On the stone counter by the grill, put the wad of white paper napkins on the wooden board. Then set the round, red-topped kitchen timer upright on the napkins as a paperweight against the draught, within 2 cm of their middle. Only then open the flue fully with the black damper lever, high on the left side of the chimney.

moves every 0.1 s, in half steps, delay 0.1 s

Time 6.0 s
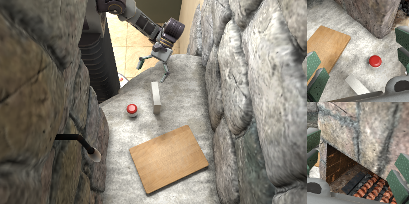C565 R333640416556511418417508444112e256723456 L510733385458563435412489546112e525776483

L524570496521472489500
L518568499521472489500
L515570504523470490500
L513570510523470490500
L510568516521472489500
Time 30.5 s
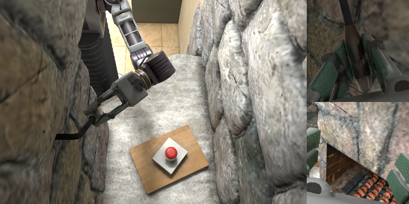C565 R332640416556511418417508444112e256723456 L471645301426502433443446562025e503724402

L505454545539500503500
L505452542539500503500
L505448539539500503500
L503446535537498501500
L504442531537498501500
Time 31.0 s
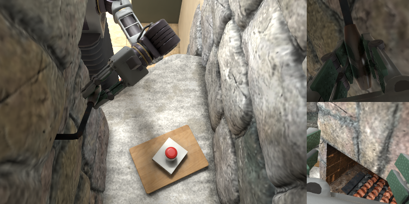C565 R333640416556511418417508444112e256723456 L472633311425528439443427537025e505700402

L503440528537498501500
L503446522532498502500
L502452517526498503500
L502458514522500502500
L500466513516498502500
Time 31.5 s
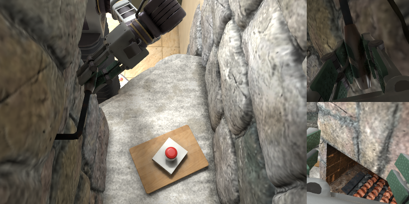C565 R333640416556511418417508444112e256723456 L472623315425543450443419515025e500678406

L501474511509498502500
L500474513
hold
hold
L499478514502496501513
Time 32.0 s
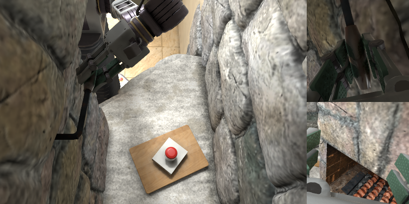C565 R333640416556511418417508444112e256723456 L473622315425546452443418511026e497669409

L497486513
L497494513504498501500
L498506509504500501510
L499504504503500500500
hold
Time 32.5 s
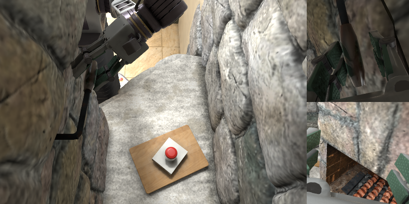C565 R332640417556511418417508444112e256723456 L472621316425546452444418510050e497669409

hold
L503502505500500500511
L510494516
L523488529500500500517
L544482548
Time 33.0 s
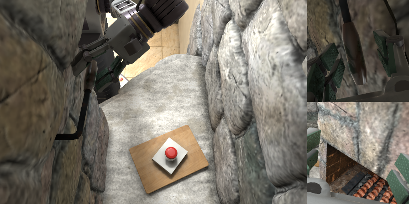C565 R332640416556511418417508444112e256723456 L474620318426546452443418509069e498669409

L561484561500500500511
L574494564e535522507
L574508558e536530506
L559514541e535526510
L539514525e531516512
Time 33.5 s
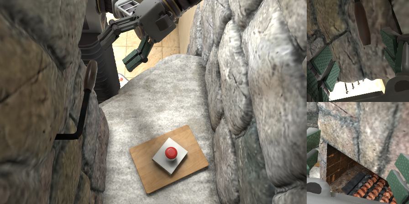C565 R333640417556511418417508444112e256723456 L490619331426546451443418509080e507674411

L517506514
hold
hold
hold
hold
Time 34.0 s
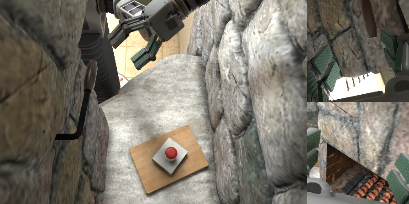C565 R333640416556511418417508444112e256723456 L493621333425546452443418509080e511677412

L501498506
hold
hold
hold
hold
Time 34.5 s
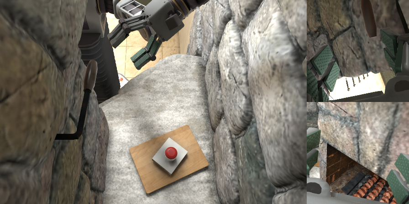C565 R333640417556511418417508444112e256723456 L493621333425546452443418509080e511677412

hold
hold
hold
hold
hold
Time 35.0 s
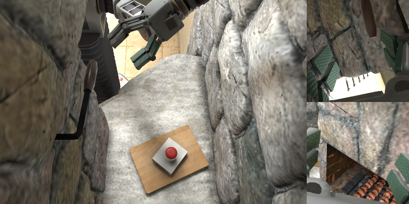C565 R333640417556511418417508444112e256723456 L493621333425546452443418509080e511677412

hold
hold
hold
hold
hold
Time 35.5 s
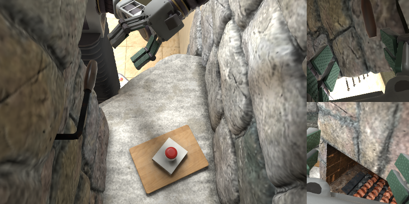C565 R333640417556511418417508444112e256723456 L493621333425546452443418509080e511677412

hold
hold
hold
hold
hold
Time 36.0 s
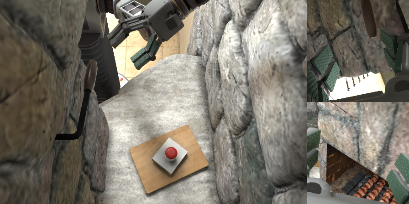C565 R333640417556511418417508444112e256723456 L493621333425546452443418509080e511677412

done
